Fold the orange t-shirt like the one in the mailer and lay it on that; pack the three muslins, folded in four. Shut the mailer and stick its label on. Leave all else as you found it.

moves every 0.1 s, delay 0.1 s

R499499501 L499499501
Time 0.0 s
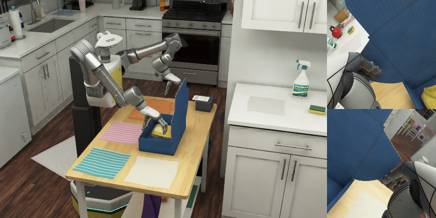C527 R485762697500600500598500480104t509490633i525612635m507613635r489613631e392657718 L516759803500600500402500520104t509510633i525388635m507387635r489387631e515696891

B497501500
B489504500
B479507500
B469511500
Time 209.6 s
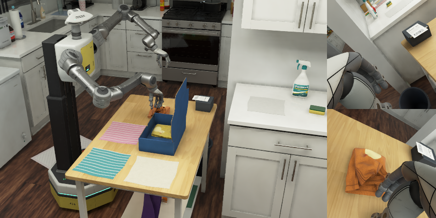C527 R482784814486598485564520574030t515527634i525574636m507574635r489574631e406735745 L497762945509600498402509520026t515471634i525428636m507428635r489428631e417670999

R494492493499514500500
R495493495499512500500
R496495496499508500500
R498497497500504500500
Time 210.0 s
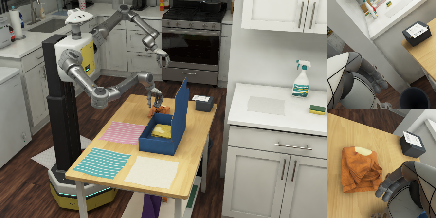C527 R480781812484598487576521562030t515527634i525574636m507574635r489574631e404735743 L497762945509600498402509520026t515471634i525428636m507428635r489428631e417670999

hold
hold
R502499507t500499500i500501500m500501500r500501500
R506499515t500497500i500503500m500503500r500503500
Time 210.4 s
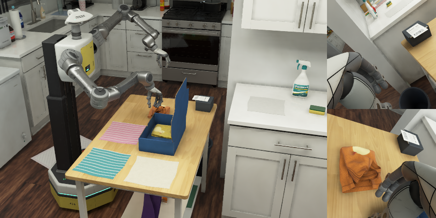C527 R480781813484598487577521561030t515527634i525574636m507574635r489575631e405735744 L497762945509600498402509520026t515471634i525428636m507428635r489428631e417670999

R510500522
R513501527
R514502530500500500500
R514503530
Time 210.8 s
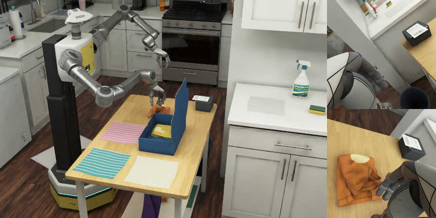C527 R486782823483598487577521561036t514525634i525576636m507577635r489577631e413737752 L497762945508600498402509520026t515471634i525428636m507428635r489428631e417670999

R513503528
R511504526
R510505524
R509506522
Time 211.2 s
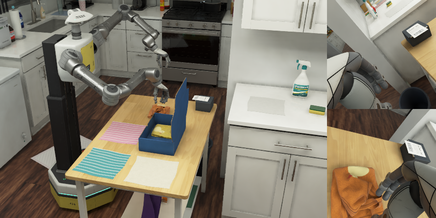C527 R491784835483598487577522561036t514525634i525577636m507577635r489577631e420739762 L497762945509600498402509520026t515471634i525428636m507428635r489428631e417670999

R508507518
R507508515
R505509512
R503510511
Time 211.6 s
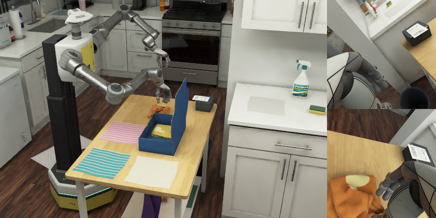C527 R495788842483598487577521561036t514525634i525577636m507577635r489577631e424741769 L497762945509600498402509520026t515471634i525428636m507428635r489428631e417670999

R502512508
R501515506
R501520503
R500522503
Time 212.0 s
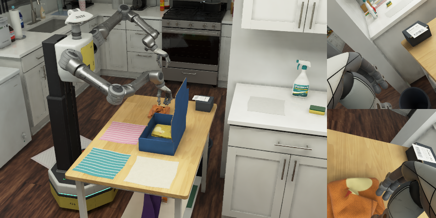C527 R496795845483598487577521561036t514525634i525577636m507577635r489577631e424744773 L497762945509600498402509520026t515471634i525428636m507428635r489428631e417670999

R499520501
R499515500
R499508499
hold
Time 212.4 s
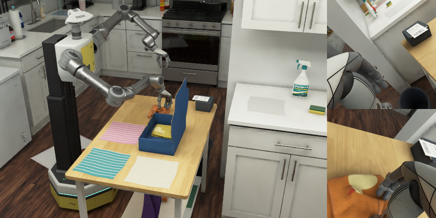C527 R496802846483598487577521561036t514525634i525577636m507577635r489577631e423748774 L497762945509600498402509520026t515471634i525428636m507428635r489428631e417670999

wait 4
Rt501504500i500496500m500497500r500497500
Rt501506500i500494500m500495500r500495500
Rt501506500i500494500m500495500
Rt501505500i500494500m500495500r500495500
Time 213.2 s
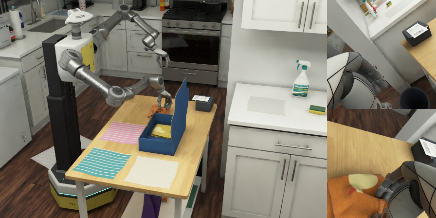C527 R496802846483598487577521561027t515529634i525572636m507573635r489574631e423748774 L497762945509600498402509520026t515471634i525428636m507428635r489428631e417670999

Rt501504500i500494500m500495500r500495500
Rt501504500i500494500m500495500r500495500
R499498500t501504500i500494500m500495500r500495500
Rt501504500i500493500m500495500r500495500
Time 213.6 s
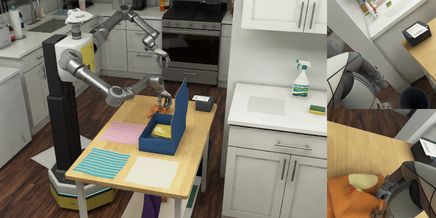C527 R496802846483598487577521561015t516534634i525565636m507567635r489567631e423748774 L497762945509600498402509520026t515471634i525428636m507428635r489428631e417670999

Rt501504500i500493500m500495500r500495500
Rt501504500i500493499m500495500r500495500
Rt501505500i500493499m500494500r500495500
Rt501505500i499494499m500494500r500495500
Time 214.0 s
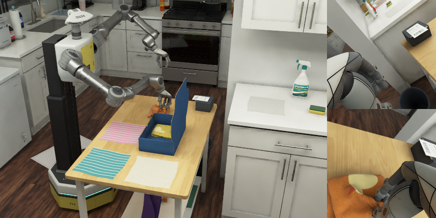C527 R496802846483598487577521561004t517539635i525556636m507560636r489561631e423748774 L497762945509600498402509520026t515471634i525428636m507428635r489428631e417670999

Rt501505500i499495499m500494500r500495500
Rt501507499m500493499r500495500
Rt501506498m500497498r500494500
Rt502512497i498493498m499496498
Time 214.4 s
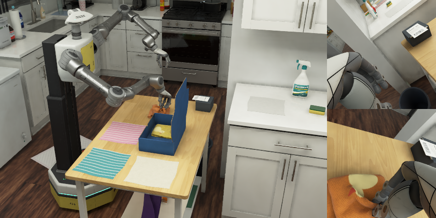C527 R496802846483598487577521561000t516538636i525554636m507556637r489555631e423748774 L497762945509600498402509520026t515471634i525428636m507428635r489428631e417670999

Rt502514496i498492497m499495497
Rt502514496
Rt502514496
Rt502513496
Rt502513496
R498498499t502513496
R497496498500498499500t502513496
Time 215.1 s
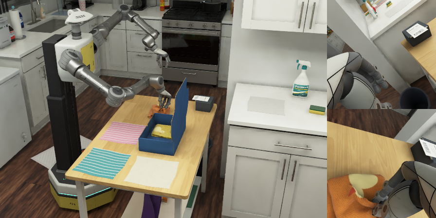C527 R496801846483598487577521561000t517540635i526554636m507556636r489551631e423748774 L497762945509600498402509520026t515471634i525428636m507428635r489428631e417670999

R496493498501496499500t502513496
R495490497501495499500t502513496
R494489496502495498500t502513496
R493490495502494498500t502513496
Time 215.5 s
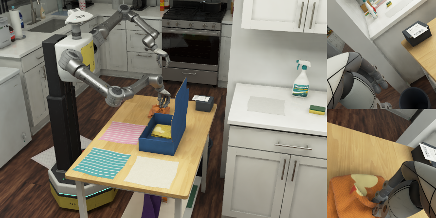C527 R494798845487598488572518567000t517540635i526554636m507556636r489551631e422746771 L497762945508600498402509520026t515471634i525428636m507428635r489428631e417670999

R493492495502493498500t502513496
R494493494502493498500t502513496
R494496494502493498500t502513496
R494498494502494499500t502513496
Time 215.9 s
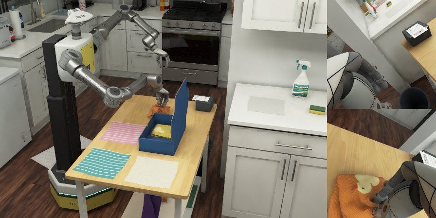C527 R492796843491599489565514574000t517540635i526554636m507556636r489551631e419746767 L497762945509600498402509520026t515471634i525428636m507428635r489428631e417670999

R493500493502494499500t502513496
R493501493502494499500t502513496
R494502491502495499500t502513496
R493503490502495499500t502513496
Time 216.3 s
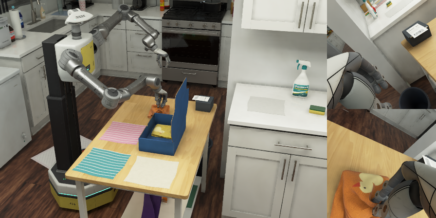C527 R490796840493599491560511579000t517540635i526554636m507556636r489551631e417746763 L497762945509600498402509520026t515471634i525428636m507428635r489428631e417670999

R493504491502495499500t502513496e494499491
R494505491502495499500t502513496e495498492
R495506492502495499500t502513496
R496506493t502513496
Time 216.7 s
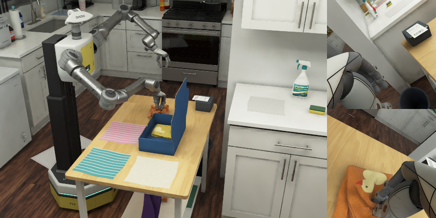C527 R488799837495600493554508584000t517540635i526554636m507556636r489551631e414746759 L497762945509600498402509520026t515471634i525428636m507428635r489428631e417670999

R497504495501498500500t502513496
Rt502513496
Rt502513496
Rt502513496
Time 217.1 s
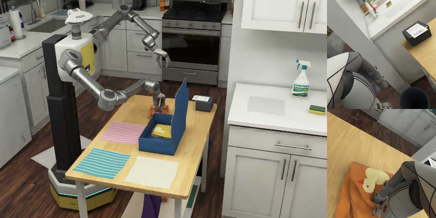C527 R488800836496600494553507585000t517540635i526554636m507556636r489551631e413746758 L497762945509600498402509520026t515471634i525428636m507428635r489428631e417670999

Rt502513496
R498499499500500499500t502513496
Rt502513496
Rt502513496
R498502499t502513496
R498506499t502513496
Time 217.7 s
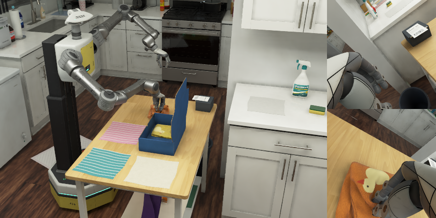C527 R488800836496600494553507585000t517540635i526554636m507556636r489551631e413746758 L497762945509600498402509520026t515471634i525428636m507428635r489428631e417670999

R497508498t502513496
R497508498t502513496
R497505498t502513496
Rt502513496
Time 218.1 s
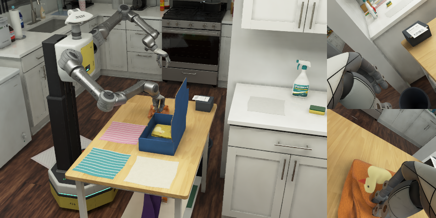C527 R487804835496600494553507585000t517540635i526554636m507556636r489551631e412748758 L497762945509600498402509520026t515471634i525428636m507428635r489428631e417670999

Rt502513496
Rt502513496
Rt502513496
Rt501509497i498496498m500498498r500504500
Rt500500499i499507501m500507499r500508500
Rt499491499i499515500m500513499r500518500
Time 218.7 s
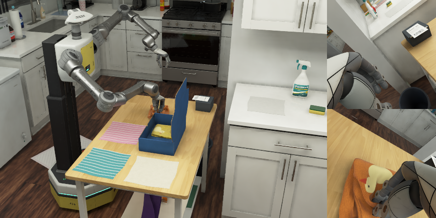C527 R487804835496600494553507585001t517540635i525556636m507559636r489555631e411748758 L497762945509600498402509520026t515471634i525428636m507428635r489428631e417670999

Rt498489499i500516499m500514499r500514500
Ri500512499m500509500r500509500
Ri500505500r500506500
Rr500504500
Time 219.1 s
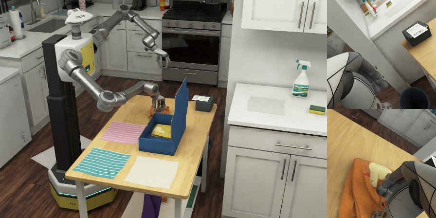C527 R487804835496600494553507585026t515530634i525572635m507572635r489570631e411748758 L497762945509600498402509520026t515471634i525428636m507428635r489428631e417670999

Ri500499500
R497499497499500501500
R496499494498500501500
R494499490498500501500
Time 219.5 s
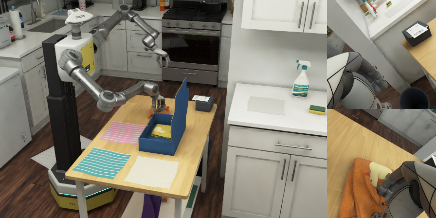C527 R486804834495600493552509585027t515529634i525572635m507572635r489572631e411748757 L497762945509600498402509520026t515471634i525428636m507428635r489428631e417670999

R492498488497500502500
R493497488497500502500
R494496490497501502500
R495491492497502502500
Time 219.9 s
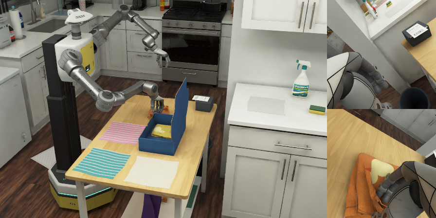C527 R484803829493599489553514584027t515529634i525572635m507572635r489572631e410746755 L497762945509600498402509520026t515471634i525428636m507428635r489428631e417670999

R496486494498503501500
R497482495498503501500
R497480495499503501500
R497481495499504501500
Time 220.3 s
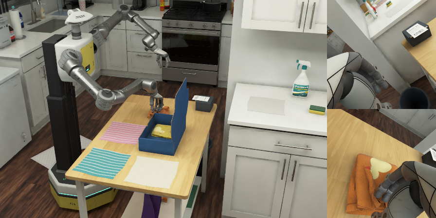C527 R483796827491599486556517581027t515529634i525572635m507572635r489572631e411742752 L497762945508600498402509520026t515471634i525428636m507428635r489428631e417670999

R496484494499505501500
R496485492499506501500
R496485491499506501500
R496486491499506501500
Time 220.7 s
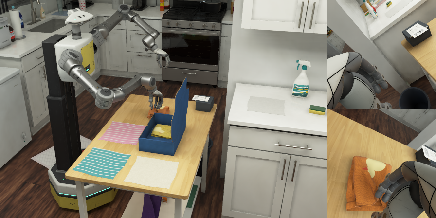C527 R481790824488598486562518576027t515529634i525572635m507572635r489572631e410739750 L497762945508600498402509520026t515471634i525428636m507428635r489428631e417670999

R495487489499506501500
R495487489500506500500
R495487488500507500500
R495488487499507501500
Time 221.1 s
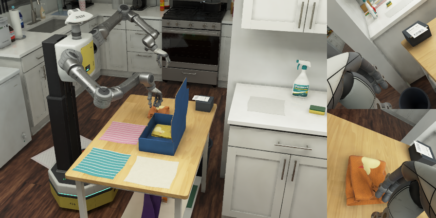C527 R480785820487598486569519570027t515529634i525572635m507572635r489572631e407736746 L497762945508600498402509520026t515471634i525428636m507428635r489428631e417670999

R495488487499506501500
R495489487500505501500
R495490487500505501500
R496492488499505500500
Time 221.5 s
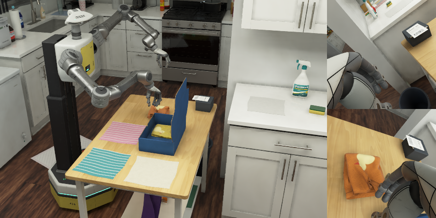C527 R478780815484598487574521563027t515529634i525572635m507572635r489572631e405734743 L497762945508600498402509520026t515471634i525428636m507428635r489428631e417670999

R497494491499504500500
R497497495
hold
hold
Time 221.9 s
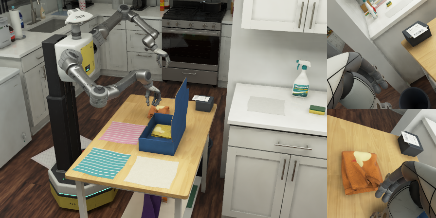C527 R477779812483598487577521561027t515529634i525572635m507572635r489572631e404733742 L497762945509600498402509520026t515471634i525428636m507428635r489428631e417670999

R500501504499498500500
R501503508498495500500
R501506513497491499500
R502508516496489499500
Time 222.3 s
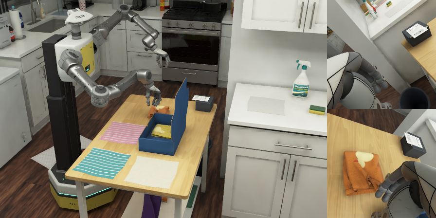C527 R478780815485597483572523565027t515529634i525572635m507572635r489572631e406733744 L497762945509600498402509520026t515471634i525428636m507428635r489428631e417670999

R502510517495488499500
R502512517495486499500
R501513516495486499500
R501514514495486499500
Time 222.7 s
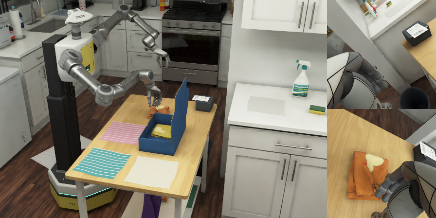C527 R480786823491596472557528577027t515529634i525572635m507572635r489572631e412734750 L497762945509600498402509520026t515471634i525428636m507428635r489428631e417670999

R500514512495486499500
R500515509495487499500
R500516507496488499500
R500516506497490499500
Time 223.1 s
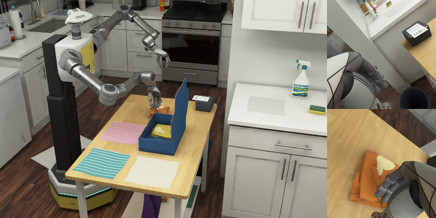C527 R480793827498593464542533585027t515529634i525572635m507572635r489572631e416736755 L497762945509600498402509520026t515471634i525428636m507428635r489428631e417670999

R499517504498494499500
R498519502
R499519501500500500500
R500518501
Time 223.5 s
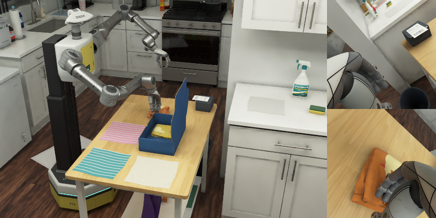C527 R481800828499593463539534585027t515529634i525572635m507572635r489572631e416740758 L497762945509600498402509520026t515471634i525428636m507428635r489428631e417670999

R499514501
R498511500
hold
R499501499
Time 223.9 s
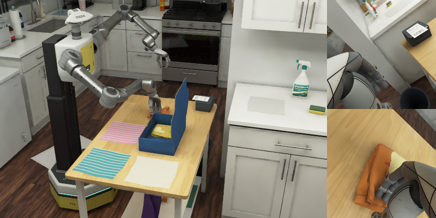C527 R481805828499593463539534585026t515529634i525571635m507572635r489572631e416743759 L497762945509600498402509520026t515471634i525428636m507428635r489428631e417670999

hold
Rm500499500
hold
R497499500
R494499500
R492500500i500501500
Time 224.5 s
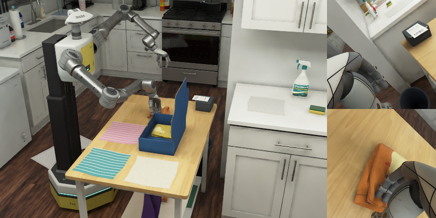C527 R480805828499593463539534585026t515529634i525571635m507571635r489572631e415743758 L497762945508600498402509520026t515471634i525428636m507428635r489428631e417670999

R491500500m500501500
R490499500
R489499500
R489500500
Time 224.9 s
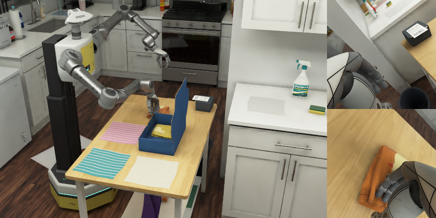C527 R476805828499593463539534585027t515529634i525572635m507572635r489572631e414743757 L497762945508600498402509520026t515471634i525428636m507428635r489428631e417670999

R489500500
R491499500i500499500
R494499500
hold
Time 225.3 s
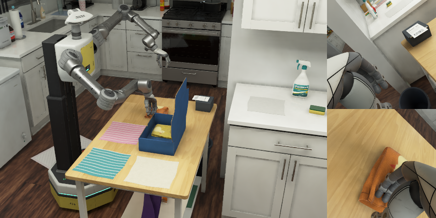C527 R473805829499593463539534585026t515529634i525572635m507572635r489572631e412744756 L497762945509600498402509520026t515471634i525428636m507428635r489428631e417670999

R498500499
hold
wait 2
R499493499
R499487499
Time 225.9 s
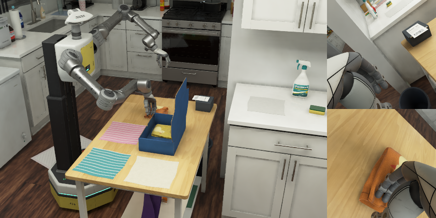C527 R473805829499593463539534585026t515529634i525571635m507572635r489572631e412744755 L497762945508600498402509520026t515471634i525428636m507428635r489428631e417670999

R499480499
R498477498e505485496
R498475497501502500500e504484495
R499474496502505500500
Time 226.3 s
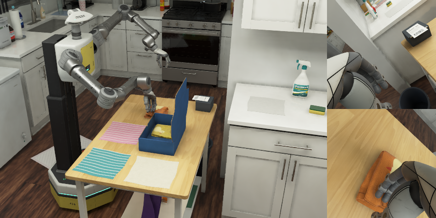C527 R473797828499593463539534585026t515529634i525571635m507572635r489572631e413738753 L497762945509600498402509520026t515471634i525428636m507428635r489428631e417670999

R499475493504509501500
R498476490505513501500
R497476486506515501500
R497477482506515501500
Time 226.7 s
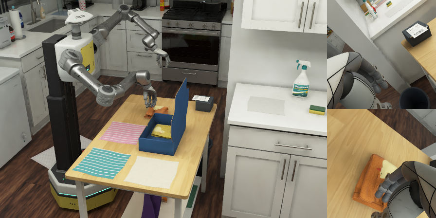C527 R472787825494595469552529580026t515529634i525571635m507572635r489572631e411735748 L497762945508600498402509520026t515471634i525428636m507428635r489428631e417670999

R496479480505515501500
R495481478505515501500
R495482476505514501500
R495484477505512501500
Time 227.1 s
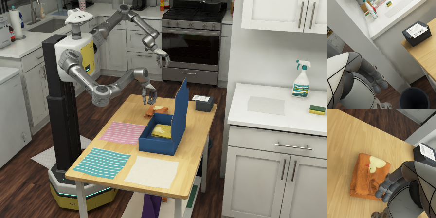C527 R470778817487597480568524569026t515529634i525571635m507572635r489572631e404731741 L497762945508600498402509520026t515471634i525428636m507428635r489428631e417670999

R496488480504510501500
R497492485503508501500
R498495492
R498498497
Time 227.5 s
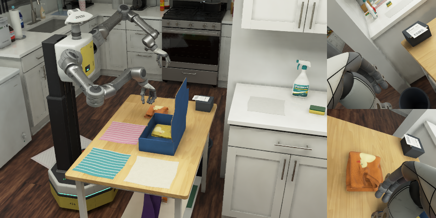C527 R469774810483598487577521561026t515529634i525571635m507572635r489572631e399729737 L497762945509600498402509520026t515471634i525428636m507428635r489428631e417670999

hold
hold
hold
L498499497499500500500
L497499493497499501500
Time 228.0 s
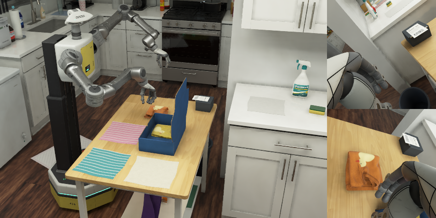C527 R469774810483598487576521561026t515529634i525571635m507572635r489572631e399729737 L497762945509600498402509520026t515471634i525428636m507428635r489428631e417670999

L494498487494499503500
L492498479491498505500
L490497472487497506500
L488495466484496507500
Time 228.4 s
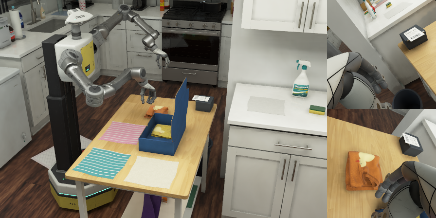C527 R469774810483598487576521561026t515529634i525571635m507572635r489572631e399729737 L495761938503599488402505517026t515471634i525428636m507428635r489428631e418670999

L487492461481495509500
L486489456478494511500
L486485452475492513500
L487481449472490515500
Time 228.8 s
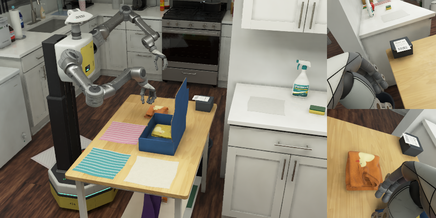C527 R469774810483598487576521561026t515529634i525571635m507572635r489572631e399729737 L489758920492591460401495509026t515471634i525428636m507428635r489428631e422671999

L489476447470489516500
L492471447468487518500e515507492
L497467451467484520500e515507491
L503464454466481522500e516510491
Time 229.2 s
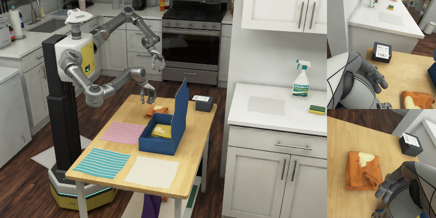C527 R469774810483598487576521561026t515529634i525571635m507572635r489572631e399729737 L486744894483557419405468497026t515471634i525428636m507428635r489428631e427673999

L510464460466479525500e516514492
L517466467466477527500
L524470475467474528500
L529477483468472530500
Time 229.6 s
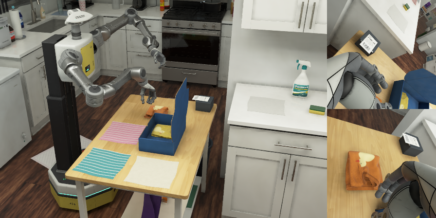C527 R469774810483598487576521561026t515529634i525571635m507572635r489572631e399729737 L492730880497515401423436493026t515471634i525428636m507428635r489428631e434678997

L534487491469470532500e516520492
L537499499471468534500e516524492
L537513507474467536500e515524492
L533526512477466537500e515523490
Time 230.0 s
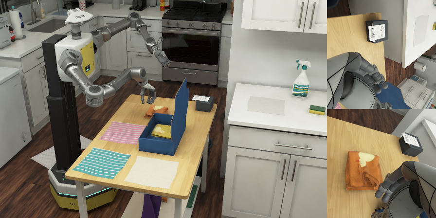C527 R469774810483598487576521561026t515529634i525571635m507572635r489572631e398729737 L509725877541482410464407502026t515471634i525428636m507428635r489428631e440685994

L529537516480465538500e515521488
L523543519482465538500e514521488
L517546519484465538500e513522489
L511545519485464537500e513523487
